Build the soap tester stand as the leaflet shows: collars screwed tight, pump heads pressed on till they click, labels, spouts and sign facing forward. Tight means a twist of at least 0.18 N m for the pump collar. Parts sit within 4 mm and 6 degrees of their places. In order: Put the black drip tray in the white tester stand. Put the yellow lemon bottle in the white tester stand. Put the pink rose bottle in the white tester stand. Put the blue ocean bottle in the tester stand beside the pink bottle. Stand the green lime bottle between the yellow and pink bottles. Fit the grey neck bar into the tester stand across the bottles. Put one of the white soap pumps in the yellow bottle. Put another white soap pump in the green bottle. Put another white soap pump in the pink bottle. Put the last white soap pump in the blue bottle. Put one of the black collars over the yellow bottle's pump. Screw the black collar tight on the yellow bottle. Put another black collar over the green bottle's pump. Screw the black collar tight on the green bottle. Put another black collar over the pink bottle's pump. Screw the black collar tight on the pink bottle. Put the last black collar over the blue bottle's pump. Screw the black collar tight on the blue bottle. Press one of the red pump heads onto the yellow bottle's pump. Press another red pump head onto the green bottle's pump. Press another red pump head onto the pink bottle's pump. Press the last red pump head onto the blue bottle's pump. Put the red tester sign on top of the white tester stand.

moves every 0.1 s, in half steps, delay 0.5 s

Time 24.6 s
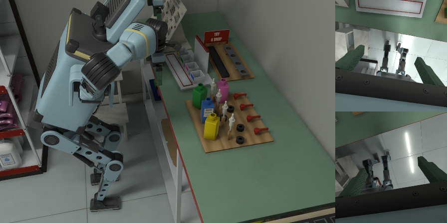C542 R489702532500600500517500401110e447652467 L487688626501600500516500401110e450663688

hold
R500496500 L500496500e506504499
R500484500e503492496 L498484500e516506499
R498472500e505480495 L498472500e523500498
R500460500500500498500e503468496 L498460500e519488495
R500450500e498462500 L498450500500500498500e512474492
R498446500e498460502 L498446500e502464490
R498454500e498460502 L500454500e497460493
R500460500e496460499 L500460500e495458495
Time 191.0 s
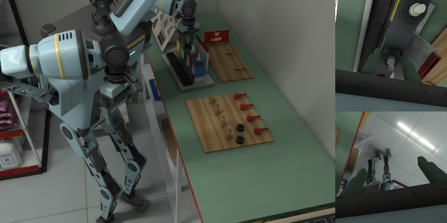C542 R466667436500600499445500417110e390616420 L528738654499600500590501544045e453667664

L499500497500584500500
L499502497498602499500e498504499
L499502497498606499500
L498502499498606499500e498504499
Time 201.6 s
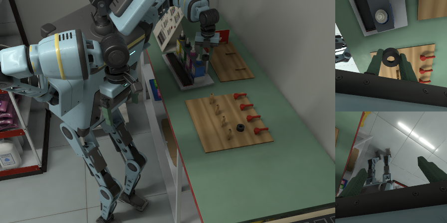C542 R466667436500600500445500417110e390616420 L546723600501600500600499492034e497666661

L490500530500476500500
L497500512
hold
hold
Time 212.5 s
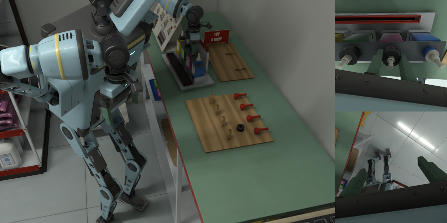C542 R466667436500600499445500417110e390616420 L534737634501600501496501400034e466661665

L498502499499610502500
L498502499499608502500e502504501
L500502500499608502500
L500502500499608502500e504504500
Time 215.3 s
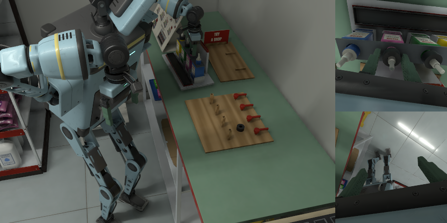C542 R466667436500600499445500417110e390616420 L534737633500600500474500597045e466662665

L499500502502392501500e500500500
L500500500502392501500
L500500500502392501500e500500500
L500500500502392501500
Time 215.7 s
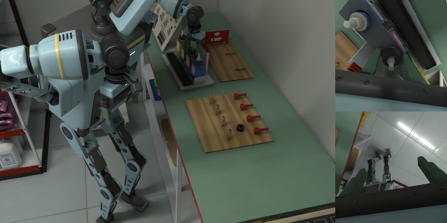C542 R466668436500600499445500417110e391616420 L534737633500600500411500546045e466662665

L500500500500390500500e500500500
L500500500501392498500
L500500500503392499500e500500500
L500500500502392501500
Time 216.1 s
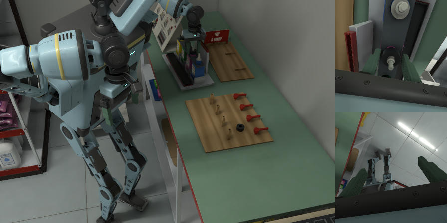C542 R466668436500600499445500417110e391616420 L534737633500600500406500466045e466662665

L502500501500390500500e500500500
L500500500500390500500
L500500500500392500500e500500500
L500500500500392500500
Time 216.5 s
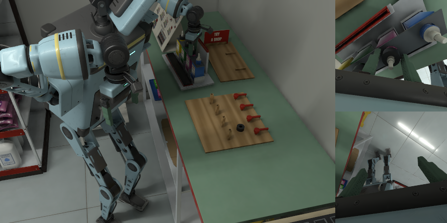C542 R466667436500600499445500417110e390616420 L534737634500600500462500408045e466661665

L500500500502392501500e500500500
L500500500502392501500
L501500498501392498500e500500500
L500500500501390498500
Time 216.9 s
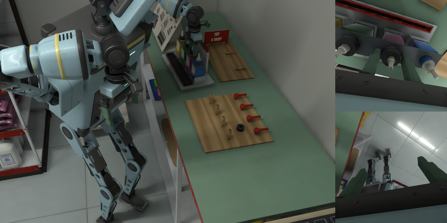C542 R466667436500600499445500417110e390616420 L534737634500600500542500409045e466661665

L500500500502390501500e499500502
L500500500502392501500
L500500500500400500500e500498500
L500500500500438500500
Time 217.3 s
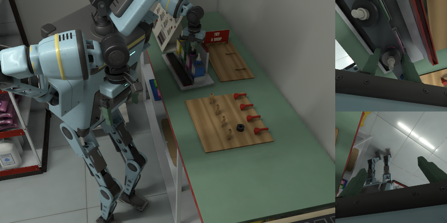C542 R466668436500600499445500417110e391616420 L534737634500600500595500469045e467660664

L500500500500478500500
hold
hold
L500500500500500500460
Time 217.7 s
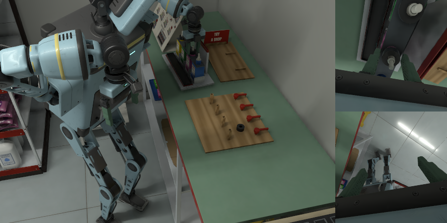C542 R466668436500600499445500417110e390616420 L534737633500600500587500549045e467660664

L500500500500500500460
L500500500500500500460
L500500500500500500490
L500500500500508500490
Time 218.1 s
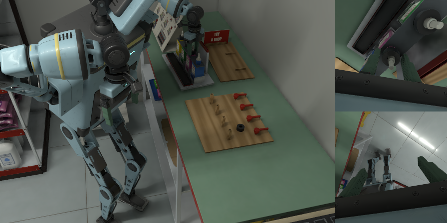C542 R466667436500600499445500417110e390616420 L534737633500600500570500572045e467660665

L498500499500546500490e498504499
L498500499500588500500
L498500499500606500500e500504500
L498500499497608501500
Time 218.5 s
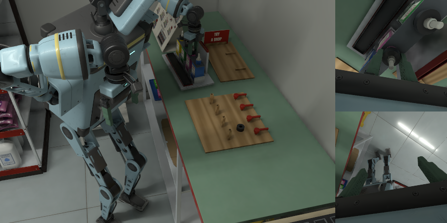C542 R466667436500600499445500417110e390616420 L534737633500600500570500572035e467660665

L498502499497608501500e500504500
L498502499499608502500
L498500499499608502500e500504500
L500500500497610501500
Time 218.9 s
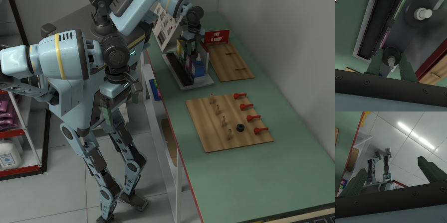C542 R466668436500600499445500417110e391616420 L534737633500600500590500544035e467660664

L500502500497608501500e499504502
L500502500500608500500
L500500500500610500500e499504502
L500500500497610501500
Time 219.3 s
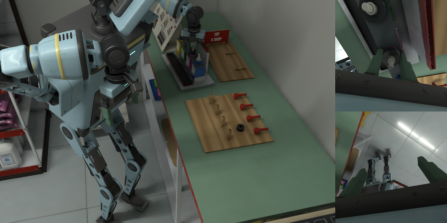C542 R466668436500600499445500417110e390616420 L534737633500600500593500464035e466660664

L500502500497608501500e500504500
L499502497498608499500
L499502497498608499500e498504499
L501500498497608501500
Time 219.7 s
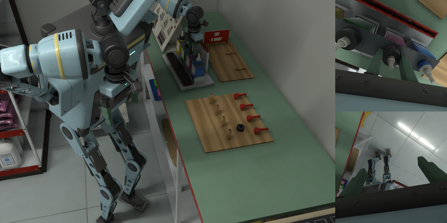C542 R466667436500600499445500417110e390616420 L534737634500600500537500407035e466660665

L500500500497610501500e500506500
L499502497497608501500
L499502497497608501500e502504501
L498502499499610502500
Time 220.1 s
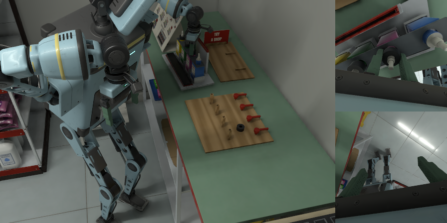C542 R466668436500600499445500417110e391616420 L534738634501600501456501410035e466661665

L498502499499610502500e504504500
L498502499499608502500
L500502500499608502500e504504502
L500502500499610502500
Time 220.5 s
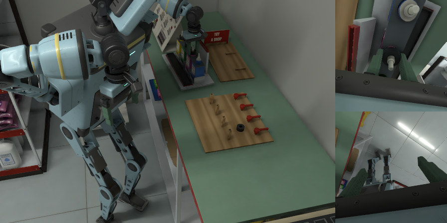C542 R466667436500600499445500417110e390616420 L534738634501600500404501471035e466661665

L498502499500608500500e500502500
L498502499500608500500
L500502500499610502500e502504501
L500502500499602502500
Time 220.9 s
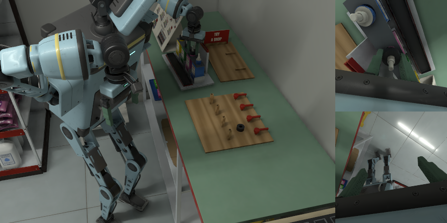C542 R466668436500600499445500417110e390616420 L534738633501600500414501551035e466662665

L500500500500562500500
L498500499500522500500
hold
hold
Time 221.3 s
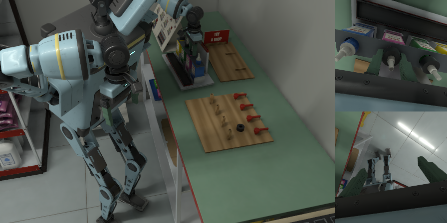C542 R466668436500600499445500417110e390616420 L534738633500600500479500598035e466662665

L500500500500500500510
hold
hold
hold
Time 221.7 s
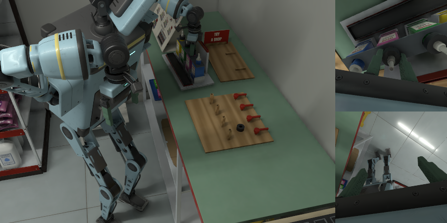C542 R466667436500600499445500417110e390616420 L534738633500600500528500596035e466662665

L500500500500492500500
L500500500500452500500e499504502
L500500500500410500500
L500500500500390500500e500502500
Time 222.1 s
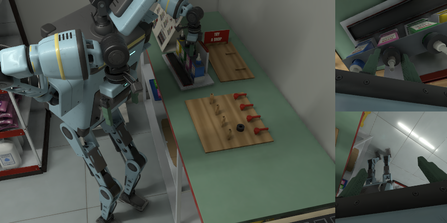C542 R466667436500600499445500417110e390616420 L534738633500600500528500596045e466662665

L500500500502386501500
L500500500502386501500e498500499
L500500500501388498500
L500500500501388498500e498500499
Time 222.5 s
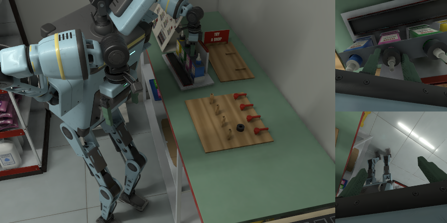C542 R466667436500600499445500417110e390616420 L534738633500600500503500600045e466662665

L500498500502386501500
L500500500502386501500e502502501
L500502500500388500500
L500500500500386500500e500500500
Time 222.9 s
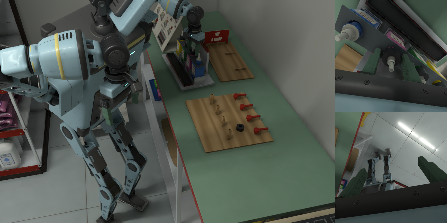C542 R466668436500600499445500417110e390616420 L534738633500600500426500568045e466662665

L500500500502386501500
L500500500502388501500e502500501
L500500500500388500500
L500500500500386500500e498502499
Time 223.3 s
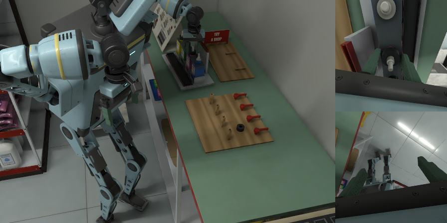C542 R466668436500600499445500417110e390616420 L534738633500600500401500488045e466662665

L500500500502386501500
L500500500502386501500e500500500
L500500500501386498500
L500500500501386498500e497500501
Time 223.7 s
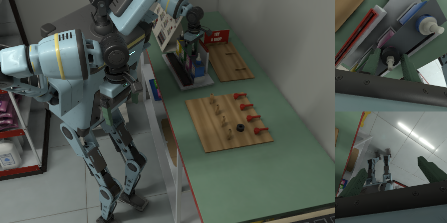C542 R466667436500600499445500417110e390616420 L534738633500600500444500417045e466661665

L500500500500396500500
L500500500500436500500
L500500500500478500500
L500500500500496500500
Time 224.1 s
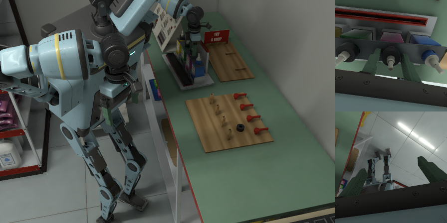C542 R466667436500600499445500417110e390616420 L534738633500600500527500404045e466661665

L500500500
hold
L500500500500500500460
L500500500500500500460
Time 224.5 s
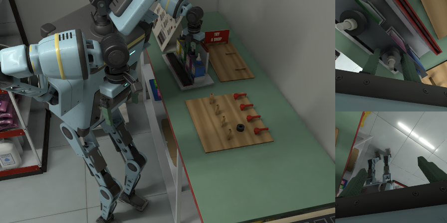C542 R466667436500600499445500417110e390616420 L534738633500600500577500437045e466660665

L500500500500500500460
L500500500500502500490
L500500500500508500490
L500500500500548500490e500506500
L500500500500590500500
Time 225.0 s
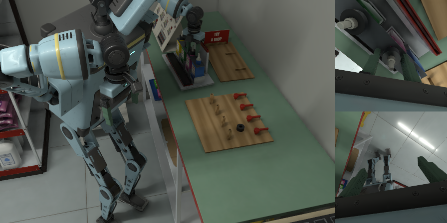C542 R466667436500600499445500417110e390616420 L534738633500600500578500437038e466660665

L500500500500608500500e500504500
L500500500499612502500
L501502498497612501500e502504501
L501502498497614501500
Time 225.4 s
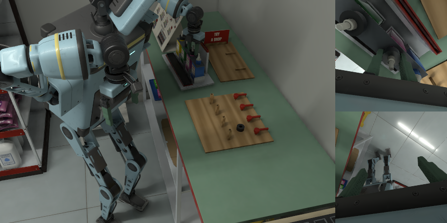C542 R466667436500600499445500417110e390616420 L534738633500600500573500432034e466660665

L500500500498614499500e497506501
L500500500498610499500
L501500498497596501500e500504500
L501500498499582502500
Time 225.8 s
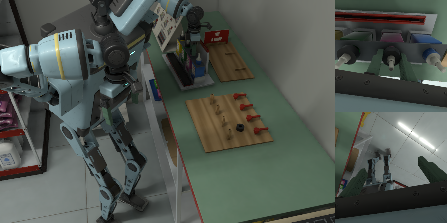C542 R466667436500600499445500417110e390616420 L534738634500600500500500400034e466661665

L501500498500576500500
L501500498498578499500e499504502
L500500500497578501490
L500500500499576502490
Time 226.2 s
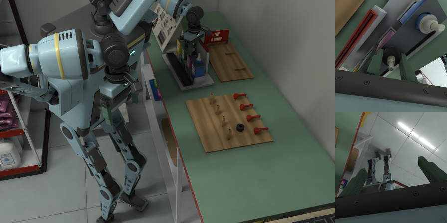C542 R466667436500600499445500417110e390616420 L534738634500600500426500432034e466661665

L500500500499576502490e500502500
L500500500500576500500
L500500500500576500500
L502500501499570502500e504504502
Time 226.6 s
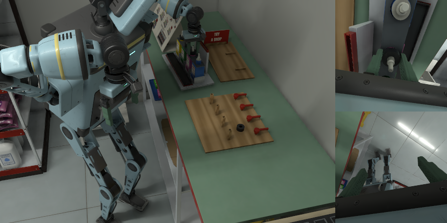C542 R466667436500600499445500417110e390616420 L534738633501600500402501482035e466662665

L503500499497544501500
L501500498498518499500
hold
hold
